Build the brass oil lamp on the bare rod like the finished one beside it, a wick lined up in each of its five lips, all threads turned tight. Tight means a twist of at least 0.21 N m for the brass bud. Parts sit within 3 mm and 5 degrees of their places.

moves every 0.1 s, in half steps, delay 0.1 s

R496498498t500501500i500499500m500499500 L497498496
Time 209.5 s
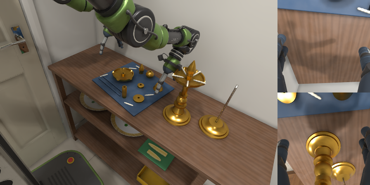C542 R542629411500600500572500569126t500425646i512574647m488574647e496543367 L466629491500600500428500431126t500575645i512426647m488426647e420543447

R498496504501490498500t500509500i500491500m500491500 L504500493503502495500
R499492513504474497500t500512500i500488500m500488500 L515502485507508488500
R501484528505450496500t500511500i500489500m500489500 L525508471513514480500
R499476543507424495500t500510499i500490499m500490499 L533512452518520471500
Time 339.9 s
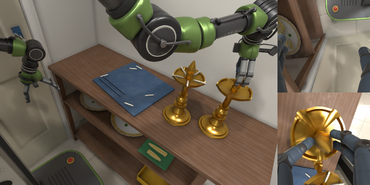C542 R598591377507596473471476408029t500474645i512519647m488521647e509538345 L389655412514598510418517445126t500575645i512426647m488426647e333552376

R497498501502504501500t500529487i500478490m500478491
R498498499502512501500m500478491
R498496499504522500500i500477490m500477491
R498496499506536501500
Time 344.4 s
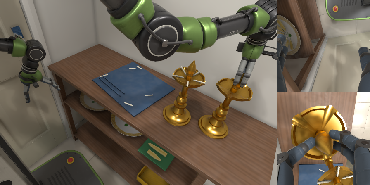C542 R599591377498597477447479418024t500478644i512517646m488520646e509538345 L389655412514598510418517445126t500575645i512426647m488426647e333552376

R498496499505542503500t500526489i500480492m500479492
R498496499507550504500t500528487i500478490m500477490
R498496499508552502500
R498496499508546502500
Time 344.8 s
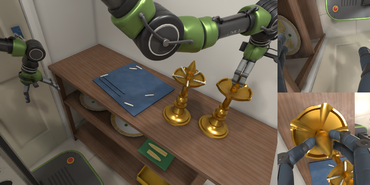C542 R599591377491598482430481432023t500478644i512517646m488520646e510538345 L389655412514598510418517445126t500575645i512426647m488426647e333552376

R498496499506536501500
R497496501504524500500
hold
R496496503500506500500
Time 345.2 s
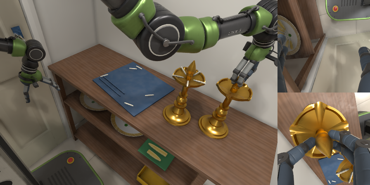C542 R599591377487598487418482445023t500478644i512516646m488520646e510537344 L389655412514598510418517445126t500575645i512426647m488426647e333552376

hold
hold
hold
Rt500515495i500489496m500487496
Rt500499500i500499500m500499500
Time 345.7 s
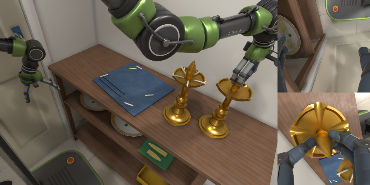C542 R599591377487598487418482446023t500478644i512516646m488520646e510537344 L389655412514598510418517445126t500575645i512426647m488426647e333552376

Rt500498500i500501500m500501500
R496498503500500500500t500497500i500502500m500502500
R496498503t500497500i500503500m500503500
R497494501t500492500i500511500m500509499
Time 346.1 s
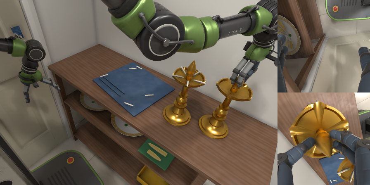C542 R599591377487598487417482447029t500475644i512519646m488523647e510537344 L389655412514598510418517445126t500575645i512426647m488426647e333552376

R497474501t500491501i500515500m500510500
R496450498t500494501i500514500
R496430498t500497501i500507500
R496428498i500501500
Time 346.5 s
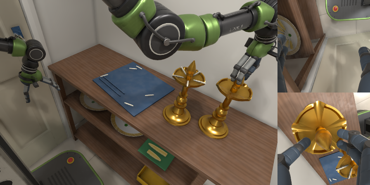C542 R599587377487598487418482446048t500467645i512533646m488532647e510537345 L389655412514598509418517445126t500575645i512426647m488426647e333552376

R496446498
hold
hold
hold
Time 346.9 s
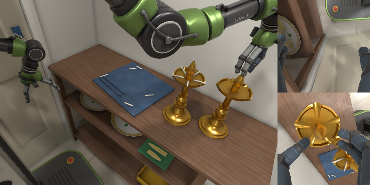C542 R599579377487598487417482446050t500466646i512533646m488533647e511536345 L389655412514598510418517445126t500575645i512426647m488426647e333552376

hold
Rt500498501i500502501m500502501
Rt500488503i500512503m500512503
Rt500474503i500526503m500525503
R497498501t500467500i500530500m500535499
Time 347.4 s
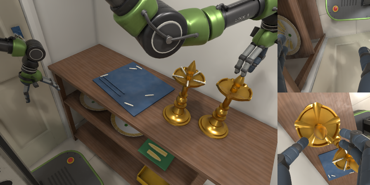C542 R599579377487598487417482446063t500460648i512540649m488539649e511536345 L389655412514598510418517445126t500575645i512426647m488426647e333552376

Rt500470497i500529498m500526498
Ri500519497m500519496
Rm500509498
Ri500503499
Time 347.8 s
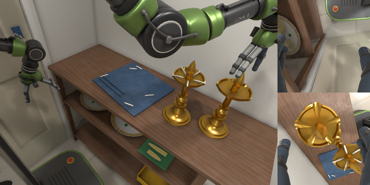C542 R599579377487598487417482446126t500426646i512572647m488571647e511536345 L389655412514598509418517445126t500575645i512426647m488426647e333552376

hold
R490494510500496500500t500508500i500492500m500491500
R474490531501490498500t500512500i500488500m500488500
R449490563501480498500m500489499
R424498597504474497500t500510499i500490499m500490499
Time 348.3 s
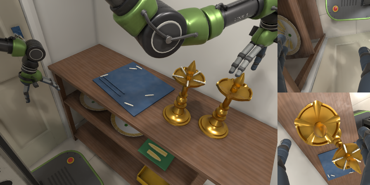C542 R598578379487598487419482445117t500432646i512566648m488566647e511536346 L389655412514598510418517445126t500575645i512426647m488426647e333552376

R406506622504470497500t500510499i500490499m500489499
R397514630505470498500t500511500i500489500m500488500
R392518630505472498500t500512500i500488500m500487500
R388522625506472497500t500512497i500488497m500487495
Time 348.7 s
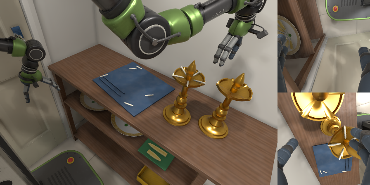C542 R584579396491599487428485432092t500445645i512554647m488553646e503541351 L389655412514598510418517445126t500575645i512426647m488426647e333552376

R385524622506470497500t500512494i500488493m500488491
R381526617508468498500t500513487i500487487m500486485
R378530613508466498500t500513487i500488487m500489489
R375530612511466497500t500511490i500489491m500489493
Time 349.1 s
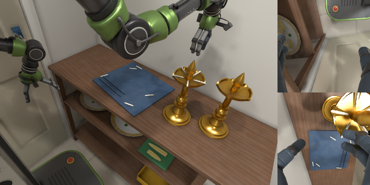C542 R565583417495599489441488420059t500460640i512538640m488536638e492546357 L389655412514598509418517445126t500575645i512426647m488426647e333552376

R376532610509466496500t500510495i500490496m500490498
R376532610511466497500t500509498i500491498m500488499
R376530610510466499500t500512499i500489499m500494499
R376532610510466499500t500505500i500494500m500495500
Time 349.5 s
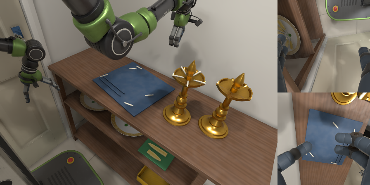C542 R545588436499600494457494410033t500474630i512525631m488523631e482549360 L389655412514598509418517445126t500575645i512426647m488426647e333552376

R386528599509468500500t500505500i500495500m500496500
R404524584507472499500t500502499i500499499m500497499
R433516559507480499500t500507497i500496498m500494498
R462508532t500502499i500498499m500499499
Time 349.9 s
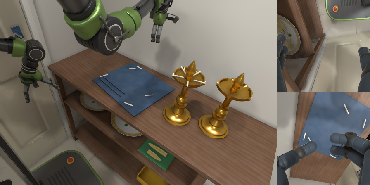C542 R525593453500600498475498403020t500481629i512518631m488517631e476549365 L389655413515598509418517445126t500575645i512426647m488426647e333552376

Rt500504498i500496499m500497499
Rt500498502i500500501m500502501
hold
hold
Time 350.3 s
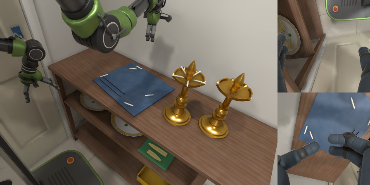C542 R521595458501600500480500402013t500485628i512515629m488515629e474549366 L389655413515598509418517445126t500575645i512426647m488426647e334552376

hold
R499500497
R500500496
hold
hold
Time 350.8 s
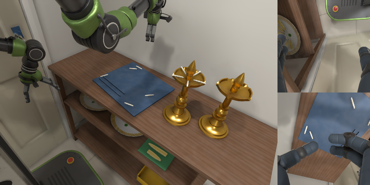C542 R521595458500600500480500402017t500482630i512516630m488517630e474549366 L389655413515598509418517445126t500575645i512426647m488426647e333552376

hold
hold
B501502505
B503507519
B505513537
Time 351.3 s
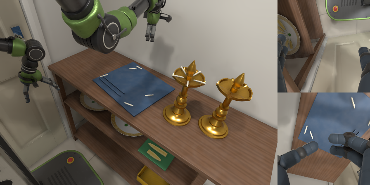C542 R520595459500600500481500402017t500482630i512516630m488517630e474549366 L388655413514598510419517445126t500575645i512426647m488426647e333552376

B506517548
B506517548
B505513536
B503507518
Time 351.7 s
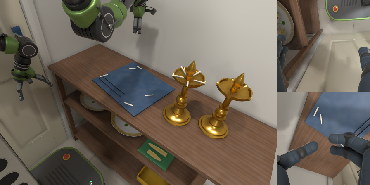C542 R501595481500600500493500400017t500482630i512516630m488517630e468549382 L377655418513599511426517434126t500575645i512426647m488426647e328552374

hold
hold
hold
hold
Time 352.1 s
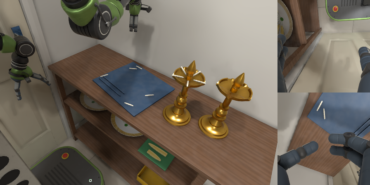C542 R499595483500600500495500400017t500482630i512516630m488517630e466550385 L375655418513598512427517433126t500575645i512426647m488426647e326552374

hold
hold
hold
hold
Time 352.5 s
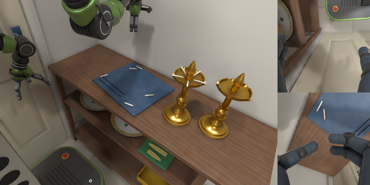C542 R499595484500600500495500400017t500482630i512516630m488517630e467549386 L375655419513599511428517433126t500575645i512426647m488426647e326552374

hold
hold
hold
hold
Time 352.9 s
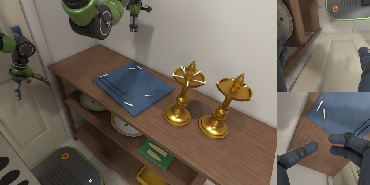C542 R499595483500600500495500400017t500482630i512516630m488517630e467549385 L375655418513598512428517433126t500575645i512426647m488426647e326552374

hold
R498504499 L498506499
R499514497e500516500 L499516497e500516500
R499528497e500532500 L499530497e500532500
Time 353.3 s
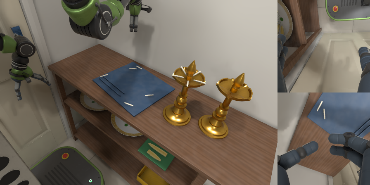C542 R499595483500600500495500400017t500482630i512516630m488517630e467549385 L375656418513598512428517433126t500575645i512426647m488426647e326552374

R500544496e500548500 L501542498e500548500
R499554497e500552500 L501554498e502554501
R499564497e500554500 L501564498e505556503
R498562499e500554500 L498562499e504556502
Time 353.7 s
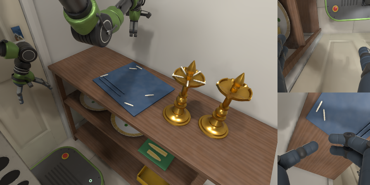C542 R499603483500600500495500400017t500482630i512516630m488517630e467556385 L375663418513598512428517433126t500575645i512426647m488426647e326559374

R499560497e500554500 L498560499e504556502
R499552497e500554500 L499552497e500554500
R499550497e500554500 L499552497e500554500
R499550497e502554501 L499552497e500554500
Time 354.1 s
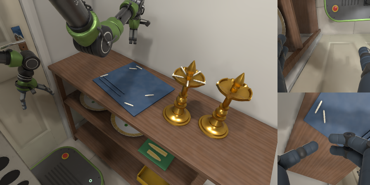C542 R499613483500600500495500400017t500482630i512516630m488517630e466565385 L375673418513598512428517433126t500575645i512426647m488426647e327568374

R499554497e502554501 L499554497e502554501
R501552498e502552501 L501552498e500554500
R501552498e502552501 L501552498e500554500
R501550498e502552501 L500552500e500554500
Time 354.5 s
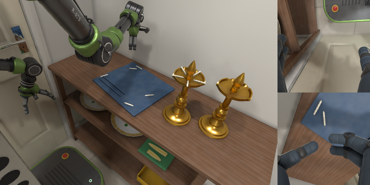C542 R499622483500600500495500400017t500482630i512516630m488517630e467574385 L375682418513598512428517433126t500575645i512426647m488426647e327577374

R499552497e500554500 L498554499e502554501
R499550497e500554500 L498552499e501554498
R499552497e500554500 L499552497e500554500
R498550499e499554502 L499552497e500554500
